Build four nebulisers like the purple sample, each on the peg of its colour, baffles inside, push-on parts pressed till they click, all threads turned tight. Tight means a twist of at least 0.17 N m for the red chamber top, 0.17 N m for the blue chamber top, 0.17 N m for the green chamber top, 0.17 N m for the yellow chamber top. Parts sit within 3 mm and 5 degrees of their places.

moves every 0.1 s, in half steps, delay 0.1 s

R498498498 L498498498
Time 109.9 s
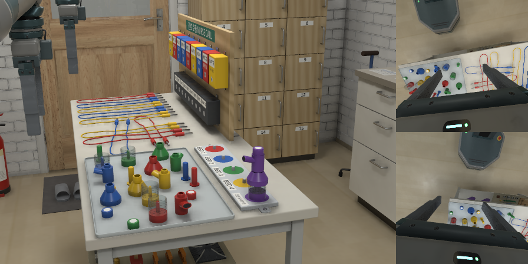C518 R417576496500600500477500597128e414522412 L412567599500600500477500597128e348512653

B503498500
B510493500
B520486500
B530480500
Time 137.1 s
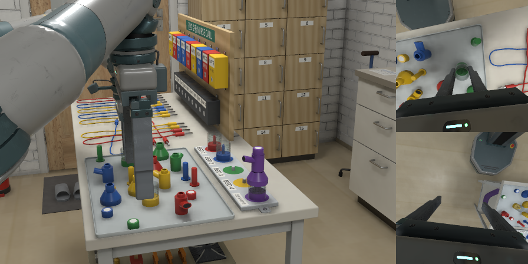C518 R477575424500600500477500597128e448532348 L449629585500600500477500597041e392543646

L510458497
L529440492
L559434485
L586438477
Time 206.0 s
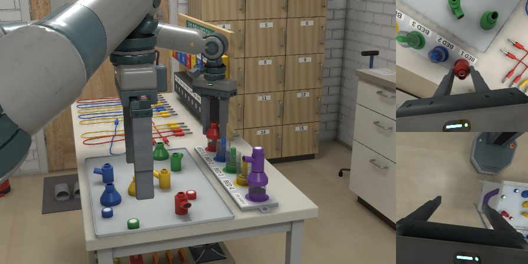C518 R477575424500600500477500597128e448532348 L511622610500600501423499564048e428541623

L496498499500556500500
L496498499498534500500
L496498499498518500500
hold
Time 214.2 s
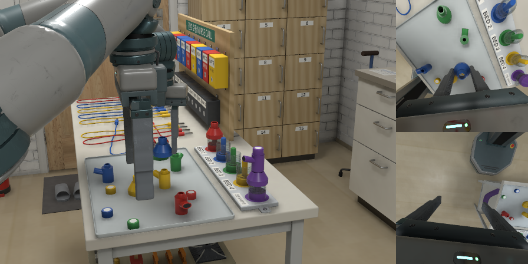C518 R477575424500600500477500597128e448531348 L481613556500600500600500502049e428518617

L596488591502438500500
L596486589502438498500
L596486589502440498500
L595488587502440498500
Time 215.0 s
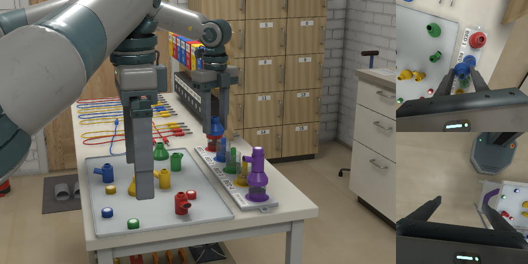C518 R477575424500600500477500597128e448532348 L512609585499600500576501565049e434522612

L514514514500490500500
L505516505500496500500
L500512502
hold
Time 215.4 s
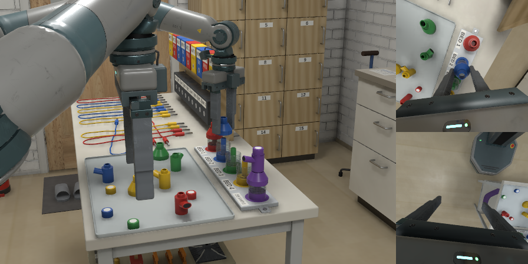C518 R477575424500600500477500597128e448532348 L517612589499600500569500572049e436526610

hold
hold
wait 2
L496514499
L496528499
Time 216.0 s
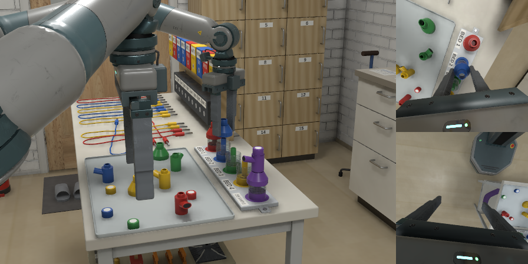C518 R477575424500600500477500597128e448532348 L517612589500600500570500572049e436526610

L496534499
L498526500
L498518500
L496516500
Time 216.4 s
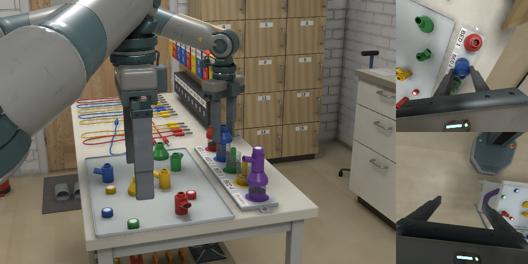C518 R477575424500600500477500597128e448532348 L517618589499600500570500572049e437528610

L496512500
L496510500500504498500
L496506499500530500500
L496506499500560500500
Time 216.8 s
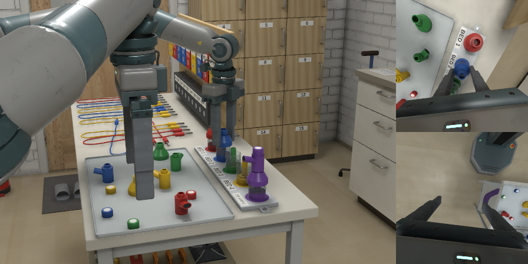C518 R477575424500600500477500597128e448532348 L517620589500600500570500571049e437529610

L496506499500594500500
L496506500500616500500
L496506500500628500500e500516502
L496504500500632500500
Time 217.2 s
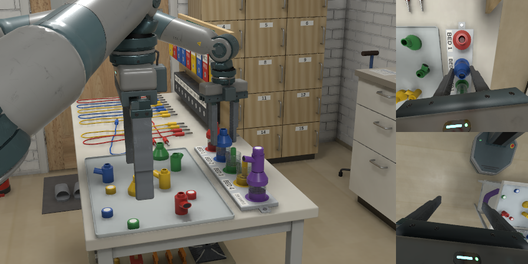C518 R477575424500600500477500597128e448532348 L517620589500600500595500531049e437531611

L496504500500634500500
L496504500500634500500
L498504500500634500500
L498504500500634500500
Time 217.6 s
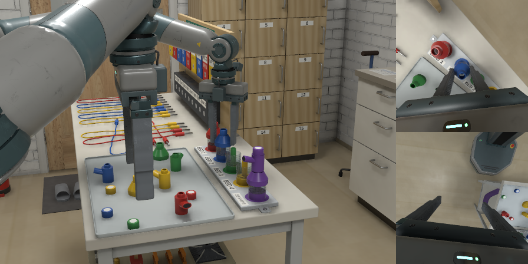C518 R477575424500600500477500597128e448532348 L517620589500600500588500452049e437533612

L498504498500634500500
L498504498500634500500
L498504498498634500500e502510498
L498504498498634500500
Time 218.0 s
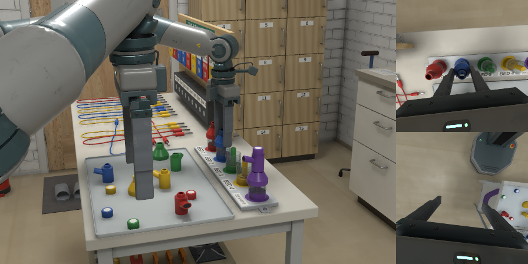C518 R477575424500600500477500597128e448532348 L517620589500600501525501403049e436536613

L498504498498634500500
L498504498500634500500
L498504498498634500500
L498504498498634500500
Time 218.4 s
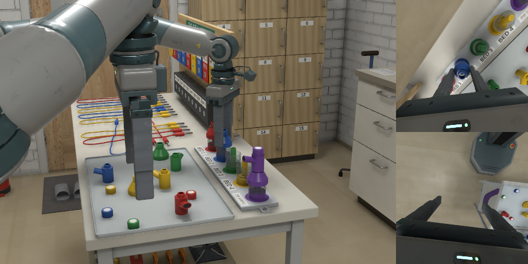C518 R477575424500600500477500597128e448532348 L517620589500600500446500416049e436537613

L498502498500634500500
L498502498500634500500
L498502496498634500500
L496502497498634500500e505506495
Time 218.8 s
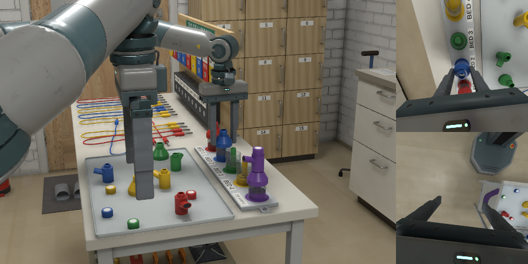C518 R477575424500600500477500597128e448532348 L517620589500600500402500482049e436540614

L496502497500634500500
L496502497500634500500
L496502497500634502500
L496502497500634502500
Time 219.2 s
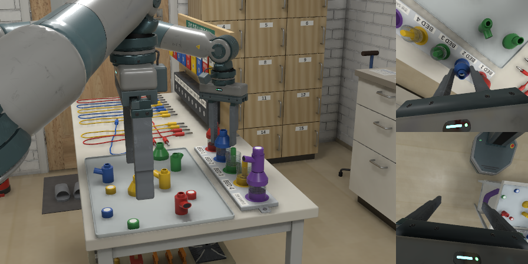C518 R477575424500600500477500597128e448531348 L517621589500600500426500567049e436541614

L496502499500634502500
L496502499500628500500
L496502499500590500500
hold
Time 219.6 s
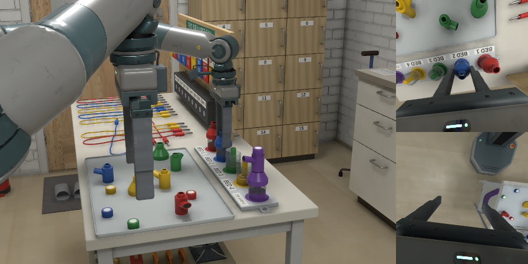C518 R477575424500600500477500597128e448531348 L517621589500600500487500599049e436542614

L496500499500514502500
hold
hold
L498498500500500500500
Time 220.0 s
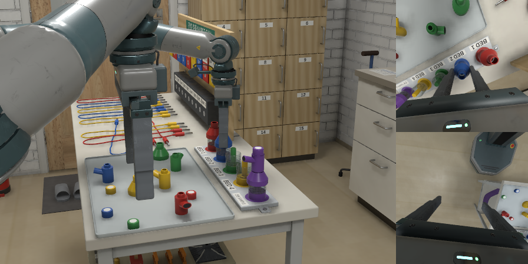C518 R477575424500600500477500597128e448531348 L517621589500600500507500600049e436543614

hold
hold
hold
L498498500500500500510
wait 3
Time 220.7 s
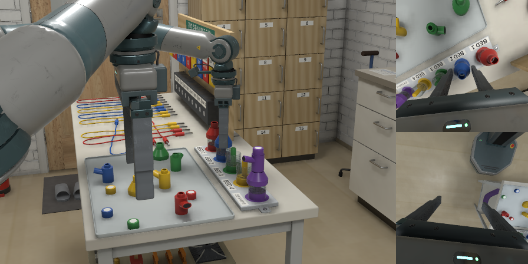C518 R477575424500600500477500597128e448531348 L517621589500600500507500600059e436543614

L496498500500498500500
L496500500500478500500
L494500501500448500500
L496500500500416500500
L496500500500394500500
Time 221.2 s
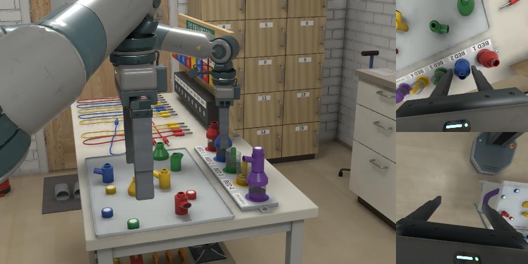C518 R477575424500600500477500597128e448531348 L517621589500600500494500600059e436543614

L498498500500382500500
L498498500500378500500
L498498500500378500500
L498498500500378500500e503492494
